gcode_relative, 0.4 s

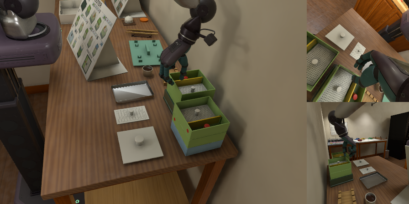R 526 -238 160, 25 1 -97, -97 -3 -25, 22, tips 15 28 124, 23 66 125, 6 66 125, -10 40 66, -21 39 59. Base. Camera 247 -830 625, 24 70 -67, 96 -27 6

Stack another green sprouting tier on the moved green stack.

G91 G1 X-0.2 Y1.0 Z-1.6 A0.0 B0.3 C-0.2 S22.4
